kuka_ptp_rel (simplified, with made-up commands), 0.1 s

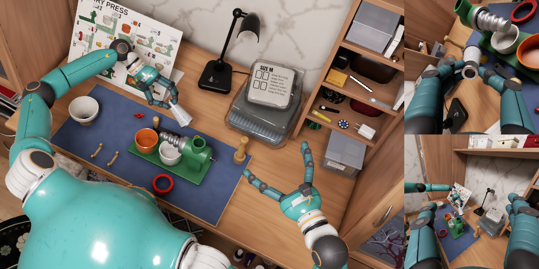R joints 12 65 72 136 122 -65 80, 311 -285 515, 66 75 -7, 74 -64 20, 126, tips 0 -75 146, 12 74 147, -12 74 147. L joints 72 55 -44 72 -54 74 137, 564 125 172, -9 -84 -54, -50 51 -70, 19, tips 0 18 144, 12 -19 147, -12 -18 146. Torso joints 437. Base. Camera -273 -296 1442, 51 18 -84, 44 -89 8

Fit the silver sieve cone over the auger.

R: PTP_REL {A1 0.00, A2 -0.03, A3 -0.01, A4 -0.03, A5 0.01, A6 -0.03, A7 -0.05}
L: PTP_REL {A1 -5.15, A2 2.24, A3 1.98, A4 0.80, A5 5.66, A6 0.06, A7 2.71}
L: GRIP(4.7)
